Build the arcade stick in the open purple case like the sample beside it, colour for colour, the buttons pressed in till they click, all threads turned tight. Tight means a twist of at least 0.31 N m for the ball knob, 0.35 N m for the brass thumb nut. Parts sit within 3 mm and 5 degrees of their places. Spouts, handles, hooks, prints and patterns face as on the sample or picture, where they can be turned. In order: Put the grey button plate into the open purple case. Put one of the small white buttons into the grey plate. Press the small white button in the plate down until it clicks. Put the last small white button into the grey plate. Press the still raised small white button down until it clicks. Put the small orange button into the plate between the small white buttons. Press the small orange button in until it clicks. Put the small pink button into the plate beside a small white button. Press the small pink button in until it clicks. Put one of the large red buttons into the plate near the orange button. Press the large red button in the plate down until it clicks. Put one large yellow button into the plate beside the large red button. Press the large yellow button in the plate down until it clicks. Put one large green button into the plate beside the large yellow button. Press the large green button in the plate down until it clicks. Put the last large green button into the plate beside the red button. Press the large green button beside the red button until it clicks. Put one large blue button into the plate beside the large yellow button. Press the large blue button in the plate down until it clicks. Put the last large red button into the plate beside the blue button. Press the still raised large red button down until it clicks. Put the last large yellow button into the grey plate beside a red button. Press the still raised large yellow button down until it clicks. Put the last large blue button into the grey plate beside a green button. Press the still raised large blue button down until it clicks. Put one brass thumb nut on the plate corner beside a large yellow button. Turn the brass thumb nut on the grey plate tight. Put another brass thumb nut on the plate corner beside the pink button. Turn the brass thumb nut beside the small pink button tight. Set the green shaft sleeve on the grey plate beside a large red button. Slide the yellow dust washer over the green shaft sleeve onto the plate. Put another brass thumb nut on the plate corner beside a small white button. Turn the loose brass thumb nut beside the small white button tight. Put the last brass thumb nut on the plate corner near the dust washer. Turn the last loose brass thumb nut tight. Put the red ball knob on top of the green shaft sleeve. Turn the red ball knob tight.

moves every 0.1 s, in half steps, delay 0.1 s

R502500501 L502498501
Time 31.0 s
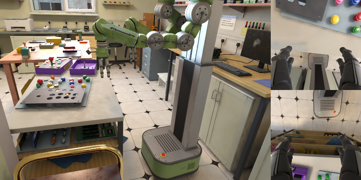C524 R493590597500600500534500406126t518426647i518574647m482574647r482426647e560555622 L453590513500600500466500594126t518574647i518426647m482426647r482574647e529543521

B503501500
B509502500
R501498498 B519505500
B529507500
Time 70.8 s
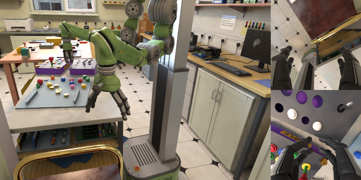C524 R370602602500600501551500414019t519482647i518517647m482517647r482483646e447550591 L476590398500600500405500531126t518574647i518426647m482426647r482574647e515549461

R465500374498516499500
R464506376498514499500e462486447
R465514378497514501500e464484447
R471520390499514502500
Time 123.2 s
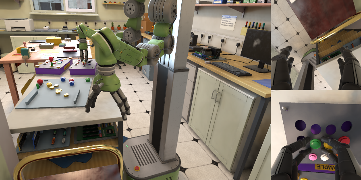C524 R393607639500600500513500401028t519478646i518522647m482522647r482478647e460558603 L476590399500600500405500531126t518574647i518426647m482426647r482574647e515550461

R500492500
R494486499t500502500i500497500m500497500r500503500
R487486499t500508500i500492500m500492500r500505500
R482490497t500510500i500493500m500490500r500505500
R484494497t500505500m500495500r500505500
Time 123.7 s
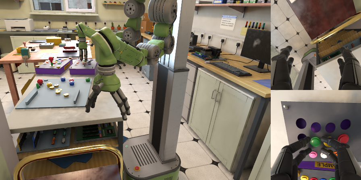C524 R391605639500600501513501401024t519480646i518520647m482520647r482480647e458557603 L476590399500600500405500531126t518574647i518426647m482426647r482574647e515550461

R487496499t500504500i500495500m500495500r500505500
Ri500497499m500498499r500503499
Rt500505498i500493497m500492497r500507497
R503500499t500501500i500499500m500499500r500502500
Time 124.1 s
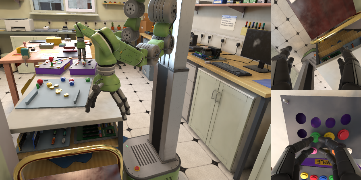C524 R388605639500600500513500401010t519488647i518513647m482513647r482486647e456556604 L476590399500600500405500531126t518574647i518426647m482426647r482574647e515550461

R503506499t500503499i500495499m500495499r500506499
R503514499t500498501i500502502m500503502r500499502
R503524499m500502501r500499501
R502532501
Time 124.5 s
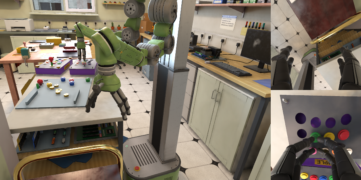C524 R388605639500600501513501401005t519490646i518511645m482509646r482490646e456556604 L476590398500600500405500531126t518574647i518426647m482426647r482574647e515550461

R502540501498500499500t500498501
R502546501t500497502i500502502
R502550501r500498501
R502552501t500499501i500500501m500496499r500502499
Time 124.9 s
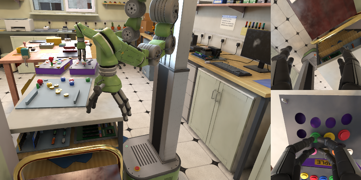C524 R388606638499600502512502401006t519490645i518511645m482512647r482489646e455557604 L477590398500600500405499531126t518574647i518426647m482426647r482574647e515550461

Rt500503499i500494498m500491496r500507497
Rt500506498i500489497m500487494r500512495
hold
R503546499
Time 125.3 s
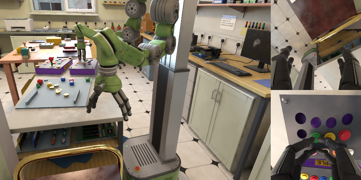C524 R388606639500600502512502401006t519490644i518513644m482506644r482493644e455557604 L477590398500600500405499531126t518574647i518426647m482426647r482574647e515550461

R503534499
R502516494i500489498m500493497r500507497
R501496477t500501500i500494499m500498499r500502499
R499476452t500494501i500506501m500508501r500492501
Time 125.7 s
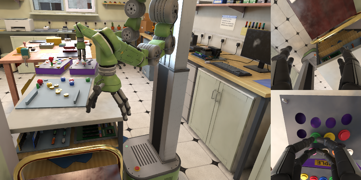C524 R388606638501600502513501401000t519490645i518506643m482506644r482494644e455556604 L476590398500600500405500531126t518574647i518426647m482426647r482574647e515550461

R499466415t500489502i500516504m500515503r500485503
R503464392t500488502i500515503m500515502r500485502
R511474378i500510502
R517478374
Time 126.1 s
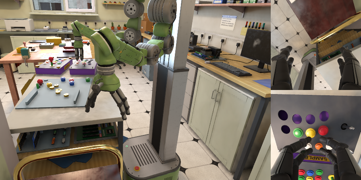C524 R388600620500600501513501401023t519480646i518519646m482519646r482481646e458557597 L476590399500600500405500531126t518574647i518426647m482426647r482574647e515550461

R524484378
R530490378e539498456 Le498502499
R538500381
R546510383
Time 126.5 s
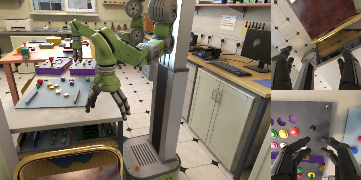C524 R393597595500600501513501401028t519478647i518522646m482522646r482478646e465558587 L476590398500600500405500531126t518574647i518426647m482426647r482574647e515550461

R555520387
R560524391
R566528396
R569528399
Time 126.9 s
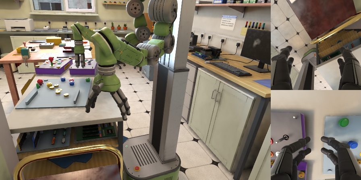C524 R404601572499600501513501401028t519478647i518522646m482522646r482478646e476562580 L476590398500600500405500531126t518574647i518426647m482426647r482574647e515550461

R565526410
R556522424
R544520443
R533518460
